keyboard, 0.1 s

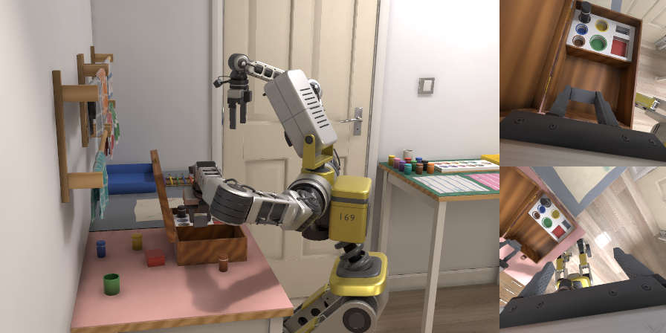R -35 339 1902, 0 100 0, 27 0 96, 110. L -142 582 1592, -12 84 52, 97 0 23, 43. Base. Camera 716, 0 25 97, 100 -2 0

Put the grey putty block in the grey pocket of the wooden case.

L> r1 w22 x5
